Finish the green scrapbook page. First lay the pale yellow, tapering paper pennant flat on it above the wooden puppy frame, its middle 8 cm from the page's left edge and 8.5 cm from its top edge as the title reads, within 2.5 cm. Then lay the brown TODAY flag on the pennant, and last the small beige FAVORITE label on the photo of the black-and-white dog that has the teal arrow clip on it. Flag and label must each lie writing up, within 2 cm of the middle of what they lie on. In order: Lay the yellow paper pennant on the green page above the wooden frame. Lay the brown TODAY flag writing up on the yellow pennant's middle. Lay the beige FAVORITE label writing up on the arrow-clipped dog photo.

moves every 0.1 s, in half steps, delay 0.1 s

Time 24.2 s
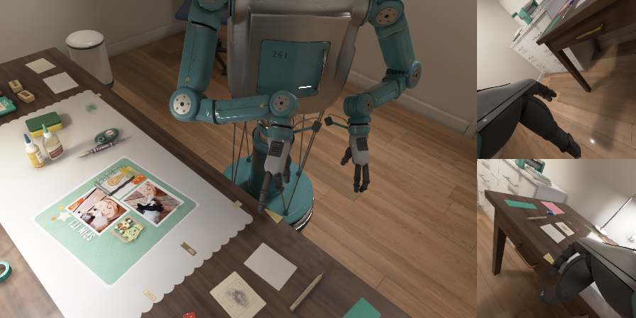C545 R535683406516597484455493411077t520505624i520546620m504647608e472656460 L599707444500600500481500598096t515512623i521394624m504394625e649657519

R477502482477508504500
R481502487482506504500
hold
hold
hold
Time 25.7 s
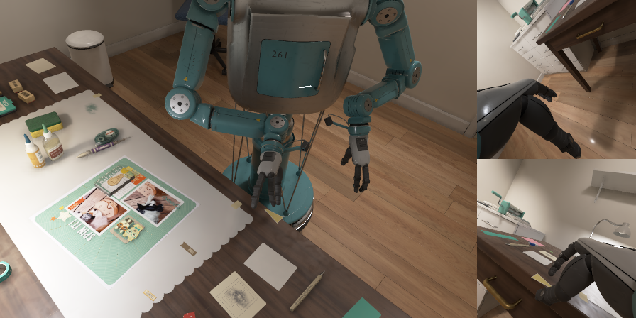C545 R530686396506573431459439432077t520505624i520546620m504647608e468658465 L599707444500600500481500598096t515512623i521394624m504394625e649657519

R504508489468494508500e509500496
R502508490473494508500
R500510491480496505500
R497516493486498504500
R497516493
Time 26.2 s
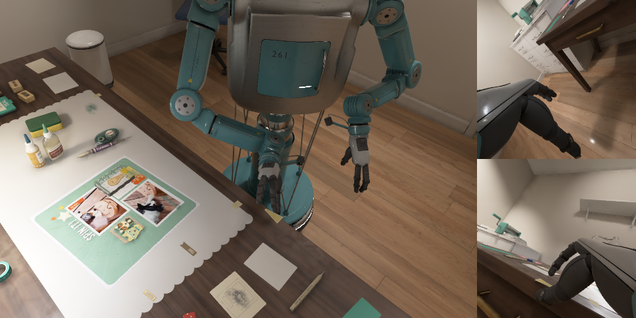C545 R531687392506553415467421448077t520505624i520546620m504647608e470658465 L599707444500600500481500598096t515512623i521394624m504394625e649657519

R495518494
R497516497
R497514499500500500500
R503508501
R504504505
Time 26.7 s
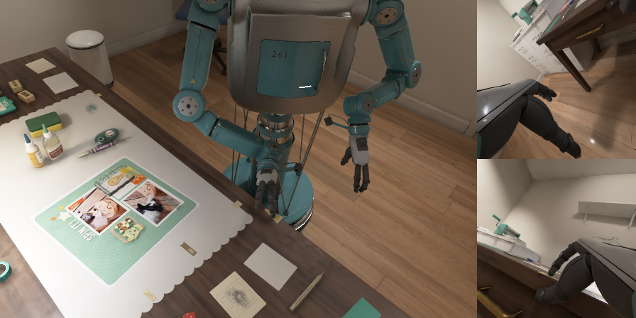C545 R530692391506550414468419451077t520505624i520546620m504647608e472659465 L599707444500600500481500598096t515512623i521394624m504394625e649657519

R505502506i500498499
R507502506i500496498
R507502506i500495497
R505502506i500494497
Ri499494497
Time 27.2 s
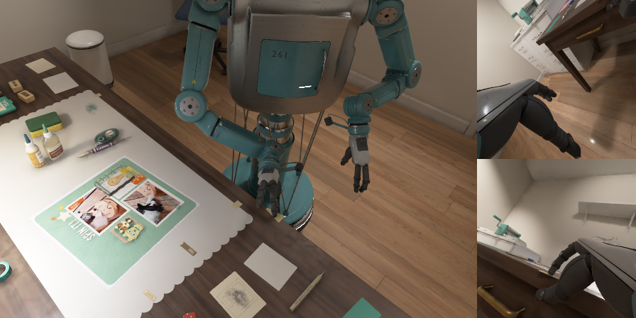C545 R532692392506550414468419451077t520505624i521547620m504647608e473660466 L599707444500600500481500598096t515512623i521394624m504394625e649657519

hold
hold
R500502500
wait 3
Ri500495497
hold
hold
Rt499511500
Rt496511500
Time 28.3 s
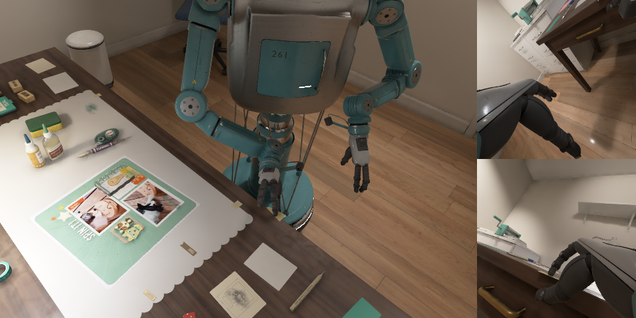C545 R532691393506550414468419451074t520507624i521545619m504647608e473660466 L599707444500600500481500598096t515512623i521394624m504394625e649657519

Rt496511500
Rt498511500
Rt500510500
Rt501509499
R500502500500500500500t501510499
